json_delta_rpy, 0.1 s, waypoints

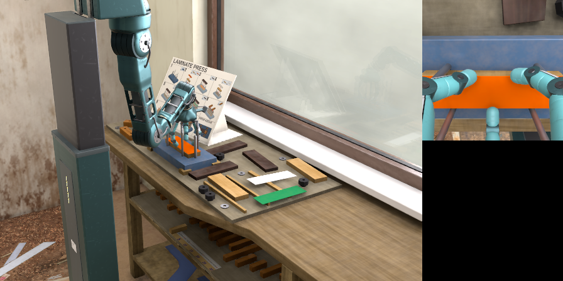R 390 209 83, 0 0 -100, -51 -86 0, 56, tips 0 -31 152, 30 17 152, -38 22 153. Base. Camera -657 -1628 926, 50 78 -37, 84 -54 0

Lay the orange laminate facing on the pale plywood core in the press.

{"arm": {"position": {"x": 0.0, "y": 0.1, "z": 0.2}, "rotation": {"roll": 0.1, "pitch": -0.1, "yaw": 0.0}, "grip": 0.45, "thumb": {"thumb_x": 0.0, "thumb_y": -13.1, "thumb_z": 0.5}, "index": {"index_x": 8.5, "index_y": 5.0, "index_z": 0.5}, "middle": {"middle_x": -1.0, "middle_y": 0.5, "middle_z": -0.5}}}
